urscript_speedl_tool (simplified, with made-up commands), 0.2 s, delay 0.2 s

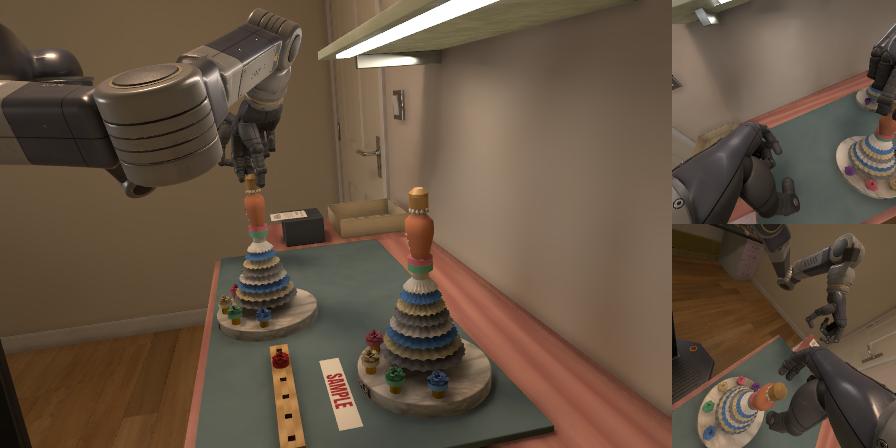R -153 129 803, 0 100 0, -48 0 88, 54, tips 15 12 125, 24 80 126, 6 80 126, -10 41 66, -21 39 59. L -211 143 1019, 6 94 -34, -98 0 -19, 22, tips 17 -21 107, 17 -72 108, 6 -44 74, -10 -40 66, -21 -39 60. Base. Camera 1245, -2 27 96, 100 7 0

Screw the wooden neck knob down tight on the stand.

right: speedl(in_tool([0.000, 0.000, 0.000, 0.00, 0.00, 0.00]), a=5)
right: rq_move(147)
right: set_thumb([0.000, 0.029, -0.002])
right: set_index([0.000, -0.029, -0.001])
right: set_middle([0.000, -0.031, -0.001])
right: set_ring([0.000, 0.000, 0.000])
right: set_little([0.000, 0.000, 0.000])
left: speedl(in_tool([0.000, 0.000, 0.000, 0.00, 0.00, 0.00]), a=5)
left: rq_move(197)
left: set_thumb([0.000, 0.000, 0.000])
left: set_index([0.000, 0.000, 0.000])
left: set_middle([0.000, 0.000, 0.000])
left: set_ring([0.000, 0.000, 0.000])
left: set_little([0.000, 0.000, 0.000])
set_base([0.000, 0.000, 0.00])
